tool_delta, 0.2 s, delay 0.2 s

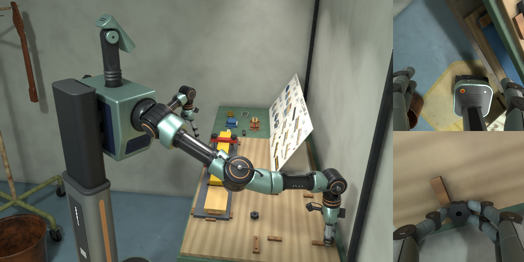R 465 901 1027, 8 100 -2, 40 -2 92, 28, tips 0 -24 145, 12 22 147, -12 20 147. L -51 875 1838, 0 100 0, 69 0 -72, 126, tips 0 75 145, 12 -74 147, -12 -74 147. Base. Camera 936, 0 42 91, 100 0 0

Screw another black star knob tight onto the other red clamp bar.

R500500492500500500483t500518494i500487496m500487496 L500500500500500500500
